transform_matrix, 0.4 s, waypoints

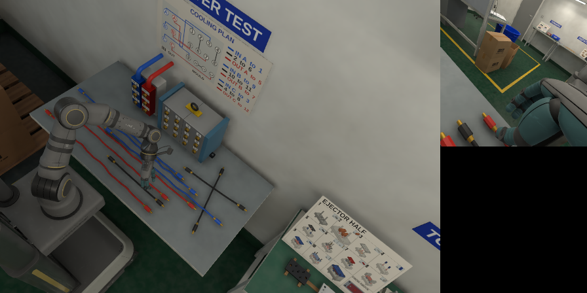R 342 -190 138, 1 -30 -95, -96 -28 8, 24, tips 12 21 104, 18 58 105, 4 57 105. Base. Camera -60 -570 1392, 50 19 -84, 61 -77 19
matrix: 0.290 -0.957 0.009 0.342 -0.911 -0.279 -0.303 -0.190 0.293 0.080 -0.953 0.138; gripper: 0.024; thumb: 0.012 0.021 0.104; index: 0.018 0.058 0.105; middle: 0.004 0.057 0.105
base: 0.000 0.000 0.000

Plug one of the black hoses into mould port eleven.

matrix: 0.015 -0.996 -0.083 0.342 -0.948 0.012 -0.318 -0.201 0.318 0.083 -0.945 0.065; thumb: 0.013 0.021 0.104
